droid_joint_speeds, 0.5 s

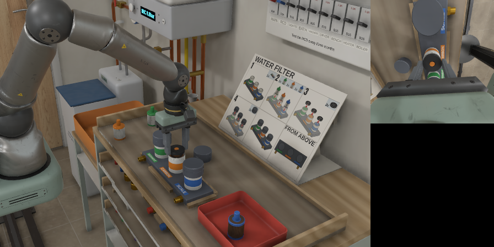R joints 73 35 58 113 -37 53 -86, 445 -215 109, 0 0 -100, -100 -1 0, 48. Torso joints 523. Camera -64 -1145 752, 44 76 -47, 86 -50 0

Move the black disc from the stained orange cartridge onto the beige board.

[0.06, -0.08, 0.08, -0.05, 0.10, 0.10, -0.08, 0.65, 0.000]
